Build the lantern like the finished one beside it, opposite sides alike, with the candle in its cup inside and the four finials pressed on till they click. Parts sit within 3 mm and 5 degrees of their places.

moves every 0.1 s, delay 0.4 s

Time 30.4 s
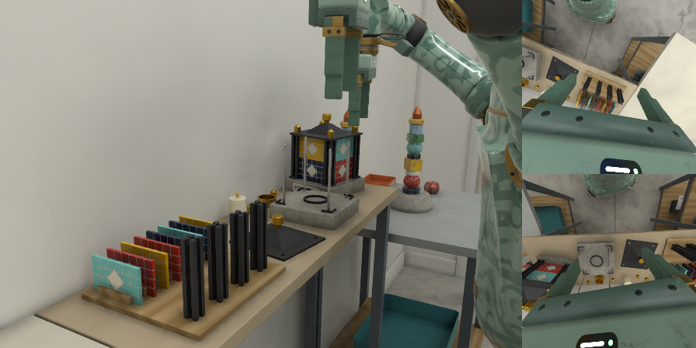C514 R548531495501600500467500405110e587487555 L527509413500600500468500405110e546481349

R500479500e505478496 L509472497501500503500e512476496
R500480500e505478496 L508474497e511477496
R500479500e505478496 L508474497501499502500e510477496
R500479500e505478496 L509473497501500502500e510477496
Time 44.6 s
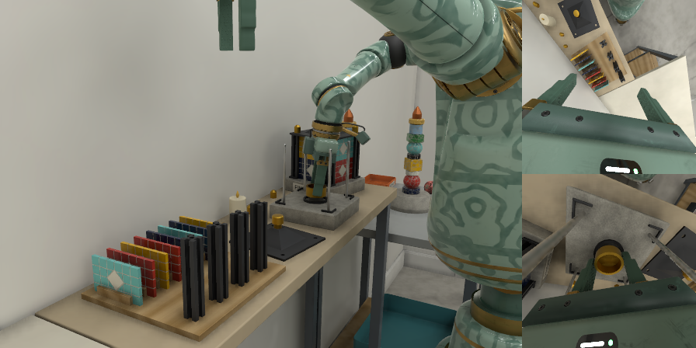C514 R531577522487599500500500400047e583496572 L491495431500600500531500405110e513468368

hold
R500500500500500499500
hold
hold
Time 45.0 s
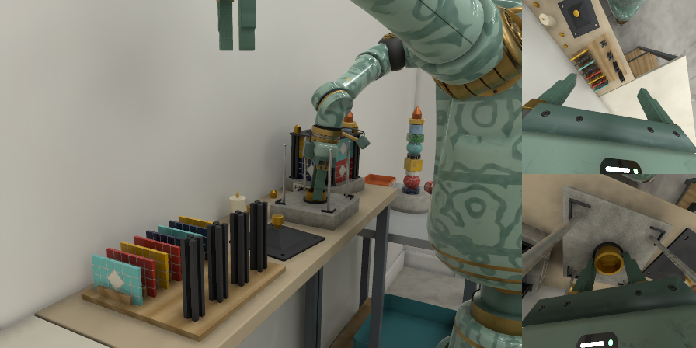C514 R531580522487599500500500400047e583498572 L491495431500600500531500405110e513468368

hold
R501500500500500500519
hold
hold
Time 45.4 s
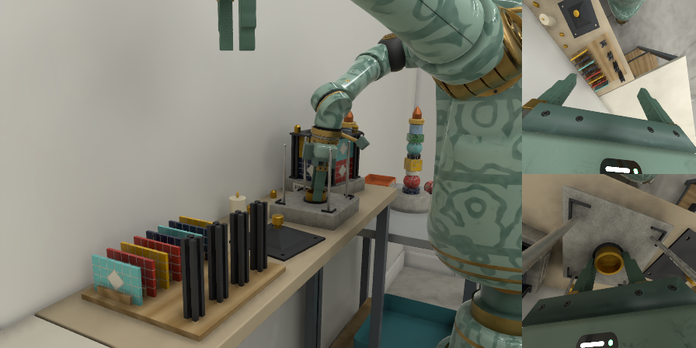C514 R531580522488599500500500400047e582498572 L491495431500600500531500405110e513468368

R500499499
R500495499
R500488500
R499478500e503491503
R497468499500500501500e503486503
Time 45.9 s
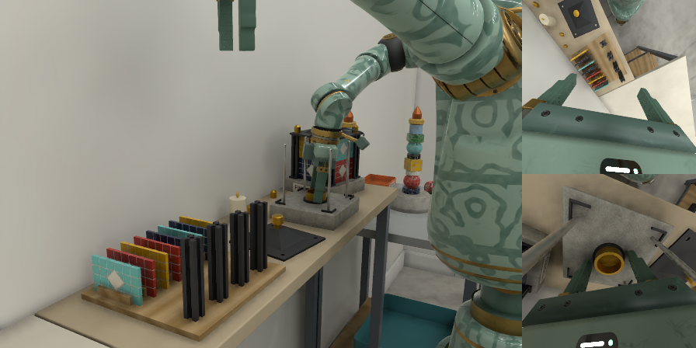C514 R531580522488599500500500400066e582498572 L491495431500600500531500405110e513468368

R490463496e499480498
R481464493500501502500
R469472489500502503490
R458484486500502504500
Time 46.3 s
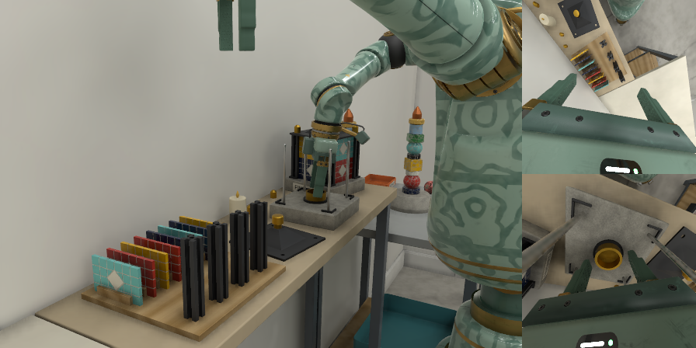C514 R531575522488599500500500400066e583496572 L491495431500600500531500405110e513468368

R450494484500502505500
R448501483500502505500
R449504483500502505500
R449506483500502506500
